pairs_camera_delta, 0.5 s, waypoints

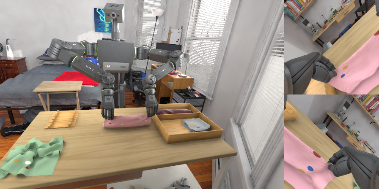R -168 123 758, -9 92 37, 25 38 -89, 0, tips 13 40 101, 19 47 105, 4 47 105, -11 42 103, -23 43 92. L 37 118 814, -8 93 37, -25 -38 89, 0, tips 14 -36 103, 18 -48 106, 5 -45 105, -11 -40 102, -23 -42 92. Base. Camera 499, 8 -93 -37

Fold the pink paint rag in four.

R: position x=-7 y=-51 z=+19 rotation rx=+0.1 ry=+0.0 rz=+0.1 thumb thumb_x=+6 thumb_y=+28 thumb_z=-20 index index_x=-3 index_y=-21 index_z=-11 middle middle_x=-1 middle_y=-11 middle_z=-6 ring ring_x=+0 ring_y=+1 ring_z=+0 little little_x=+0 little_y=+1 little_z=+0 | L: position x=-7 y=-50 z=+18 rotation rx=+0.1 ry=+0.0 rz=+0.0 thumb thumb_x=+4 thumb_y=-33 thumb_z=-22 index index_x=-2 index_y=+23 index_z=-11 middle middle_x=-1 middle_y=+10 middle_z=-5 ring ring_x=+0 ring_y=-1 ring_z=+0 little little_x=+0 little_y=+0 little_z=+0
